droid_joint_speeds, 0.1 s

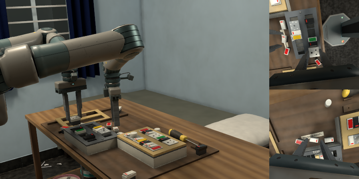R joints 99 12 -114 93 -82 67 99, 600 -2 74, 0 0 -100, -37 -93 0, 55. L joints 98 27 -104 129 -91 77 10, 434 79 116, 0 0 -100, -100 2 0, 44. Torso joints 668. Base. Camera -80 -1215 544, 53 81 -23, 83 -56 -6

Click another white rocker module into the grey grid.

[-0.11, -0.02, -0.05, -0.05, -0.09, -0.07, 0.01, 0.57, -0.12, -0.09, -0.12, -0.05, -0.21, 0.03, 0.08, 0.73, 0.001, 0.000, 0.000, 0.00]
